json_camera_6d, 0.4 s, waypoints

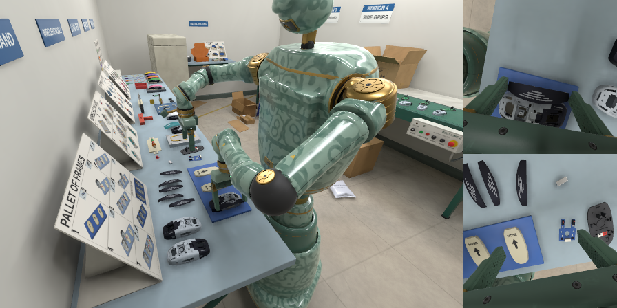R -185 -53 977, -2 86 51, -40 -47 79, 110. L 0 163 767, 7 94 32, -90 20 -38, 93. Base. Camera 583, 2 -86 -51
{"right": {"position": [-0.185, -0.053, 0.977], "rotation": [-0.916, 0.188, -0.354, -0.400, -0.469, 0.787], "gripper": 0.110}, "left": {"position": [0.000, 0.163, 0.767], "rotation": [0.426, 0.265, -0.865, -0.902, 0.199, -0.383], "gripper": 0.093}, "base": [0.000, 0.000, 0.000]}

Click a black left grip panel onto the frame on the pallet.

{"right": {"position": [-0.186, -0.053, 0.977], "rotation": [-0.916, 0.187, -0.354, -0.400, -0.470, 0.787], "gripper": 0.110}, "left": {"position": [0.000, 0.166, 0.770], "rotation": [0.425, 0.263, -0.866, -0.902, 0.201, -0.382], "gripper": 0.092}, "base": [0.000, 0.000, 0.000]}
